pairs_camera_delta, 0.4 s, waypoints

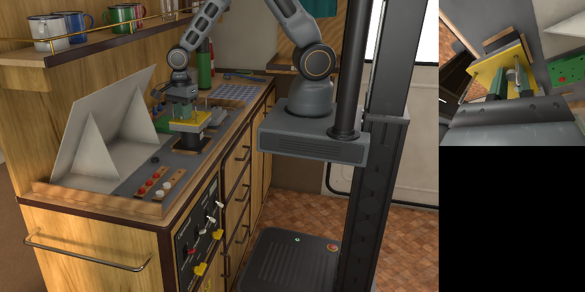R -119 -105 1162, 2 90 44, -83 -22 50, 21. Base. Camera 1341, -2 -90 -44

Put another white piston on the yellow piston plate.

position x=+0 y=+1 z=+0 grip=+15 | base forward=+0 left=+0 turn_left=+0.0
